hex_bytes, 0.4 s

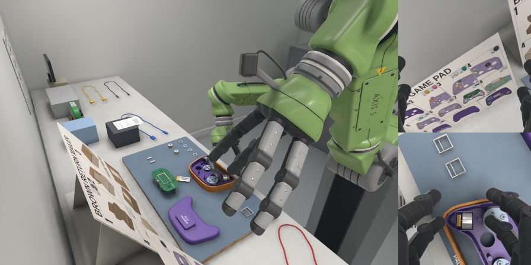R 94 540 664, 7 87 -49, -99 0 -14, 51, tips 18 -34 151, 18 33 151, -18 33 151, -18 -33 151. L 45 221 252, -60 76 -26, -5 29 96, 126, tips 18 74 147, 18 -74 147, -18 -74 147, -18 74 147. Base. Camera 622, 0 51 86, 100 0 0

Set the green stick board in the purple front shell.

8008008008008008000008006F97C38008F87C28008F77CB8007077C2800800800800800800000800800800800800800800800800800800800800800800
